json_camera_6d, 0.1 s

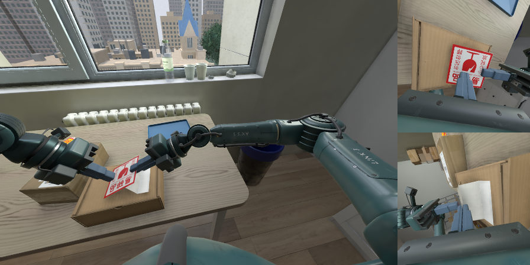R -183 105 385, -88 46 7, 40 67 62, 0. L -246 119 361, 47 57 67, 84 -52 -15, 0. Base. Head -8 38. Camera 447, 0 -79 -61
{"right": {"position": [-0.183, 0.105, 0.385], "rotation": [-0.244, -0.577, 0.779, 0.398, 0.673, 0.623], "gripper": 0.000}, "left": {"position": [-0.246, 0.119, 0.361], "rotation": [-0.267, -0.638, 0.723, 0.839, -0.522, -0.152], "gripper": 0.000}, "base": [0.000, 0.000, 0.000], "head": [-0.142, 0.659]}

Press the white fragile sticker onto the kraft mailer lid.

{"right": {"position": [-0.184, 0.114, 0.392], "rotation": [-0.241, -0.577, 0.780, 0.521, 0.601, 0.606], "gripper": 0.000}, "left": {"position": [-0.232, 0.129, 0.365], "rotation": [-0.267, -0.638, 0.722, 0.839, -0.523, -0.151], "gripper": 0.000}, "base": [0.000, 0.000, 0.000], "head": [-0.142, 0.659]}
